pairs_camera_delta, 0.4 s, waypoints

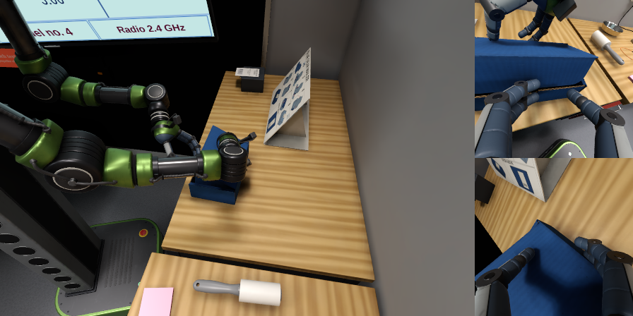R 5 -19 910, 23 12 97, 48 85 -22, 69, tips 0 -39 145, 12 40 147, -12 54 147. L -156 -2 886, 67 73 12, -46 54 -70, 42, tips 0 29 145, 12 -30 148, -12 -30 147. Base. Camera 750, 0 -68 -73

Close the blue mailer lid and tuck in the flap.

R: position x=-1 y=+1 z=+1 rotation rx=-0.6 ry=+0.3 rz=+0.4 grip=+9 thumb thumb_x=+0 thumb_y=-8 thumb_z=+0 index index_x=+0 index_y=+6 index_z=+0 middle middle_x=+0 middle_y=-3 middle_z=+0 | L: position x=+5 y=-2 z=-2 rotation rx=+1.2 ry=-3.7 rz=+3.8 grip=+3 thumb thumb_x=+0 thumb_y=+0 thumb_z=+0 index index_x=+0 index_y=-7 index_z=+1 middle middle_x=+0 middle_y=+1 middle_z=-1 | base forward=+0 left=+0 turn_left=+0.0
